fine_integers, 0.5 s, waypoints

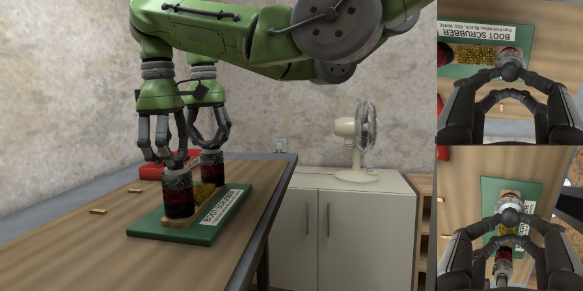R 416 -36 144, -1 0 -100, -99 -14 1, 21, tips 18 -18 145, 18 19 146, -18 4 140, -18 -5 140. L 436 127 144, 0 0 -100, -4 100 0, 21, tips 18 18 145, 18 -19 145, -18 -5 140, -18 4 140. Base. Camera 151 604 267, 34 -92 -18, -94 -34 -6
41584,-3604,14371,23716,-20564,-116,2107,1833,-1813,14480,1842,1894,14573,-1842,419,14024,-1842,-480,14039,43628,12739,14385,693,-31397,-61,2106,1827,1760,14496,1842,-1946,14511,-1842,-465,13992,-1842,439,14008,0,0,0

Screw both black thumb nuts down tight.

43251,-4429,14598,9086,-30086,-3,657,1859,1998,12115,1842,-3416,10474,-1842,-3135,11244,-1842,3141,11163,42624,11046,14604,-16087,-26992,-36,651,1820,-2076,12028,1842,3172,10716,-1842,3041,11229,-1842,-3041,11314,-24,-8,1
